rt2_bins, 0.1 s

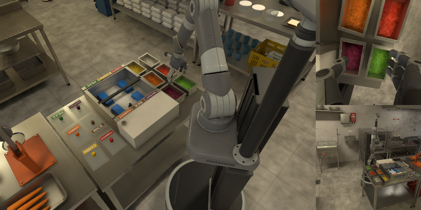R 310 -516 948, 11 -7 -99, -43 -90 1, 112, tips 0 -68 176, 30 66 178, 0 67 178, -30 67 178. Base. Camera 144 606 1929, 18 -64 -75, -98 -21 -5

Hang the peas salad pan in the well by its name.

0 113 121 121 128 127 118 67 128 128 128 128 128 128 128 128 128 128 128 128 128 128 128
